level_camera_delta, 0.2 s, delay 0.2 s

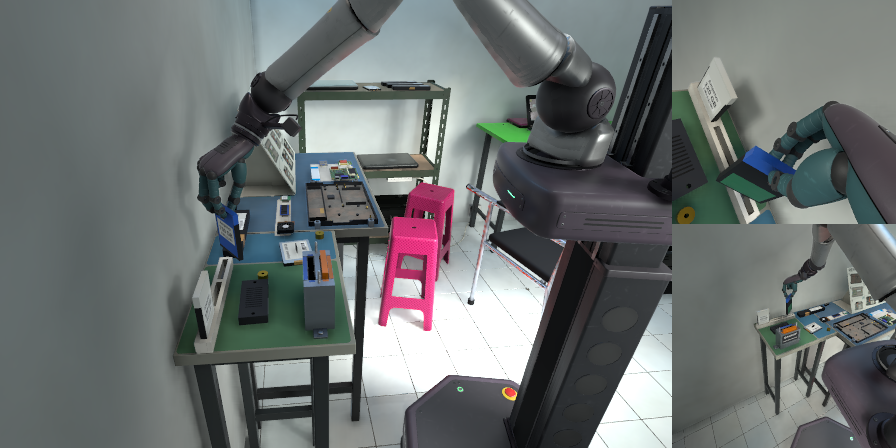R -208 330 683, -8 100 0, -73 -6 -68, 5, tips 15 37 124, 24 56 126, 6 57 125, -9 41 58, -21 40 52. Base. Camera 502, 0 47 88, 100 -1 0

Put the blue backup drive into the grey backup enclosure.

R532481485504443497495t503522491i498489496m499490495r499501499l500501499
